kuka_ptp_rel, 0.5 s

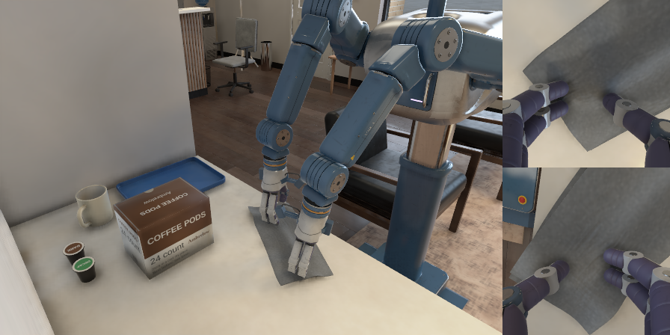R joints 125 -17 93 26 -28 -26, 606 -113 18, 1 6 -100, 95 31 3, 35, tips 0 -26 145, 12 26 146, -12 26 146. L joints 115 -19 70 18 -36 27, 691 54 19, 9 -10 -99, -92 -40 -5, 35, tips 0 26 145, 12 -26 147, -12 -26 147. Torso joints 833. Camera 1153 421 595, -57 -66 -49, -75 66 -3

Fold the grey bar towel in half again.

R: PTP_REL {A1 3.28, A2 0.99, A3 9.46, A4 -2.16, A5 6.35, A6 13.27}
R: GRIP(37.4)
R: SET_thumb({thumb_x 0.0, thumb_y -1.5, thumb_z 0.2})
L: PTP_REL {A1 -1.41, A2 -0.50, A3 0.02, A4 25.89, A5 1.59, A6 -36.57}
L: GRIP(37.8)
L: SET_thumb({thumb_x 0.0, thumb_y 0.9, thumb_z 0.3})
